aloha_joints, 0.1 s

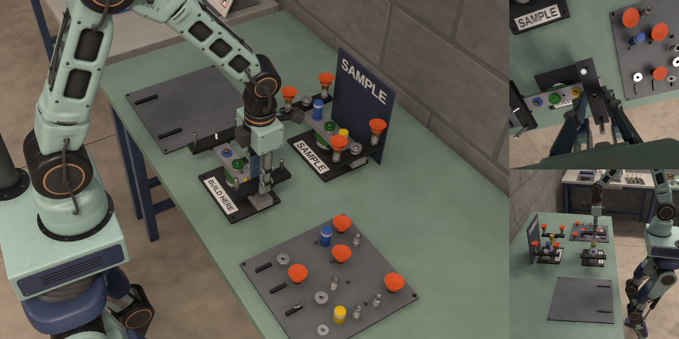R joints 0 19 -5 122 3 39 -12, 424 -31 991, 0 0 -100, 8 -100 0, 33. Torso joints 416. Base. Camera 32 -833 1935, 30 63 -72, 90 -43 0
[0.007, 0.327, -0.085, 2.132, 0.049, 0.685, -0.203, 0.24, 0.416, 0.000, 0.000, 0.000]

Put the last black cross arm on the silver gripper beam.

[0.009, 0.332, -0.085, 2.126, 0.049, 0.686, -0.206, 0.15, 0.416, 0.000, 0.000, 0.000]
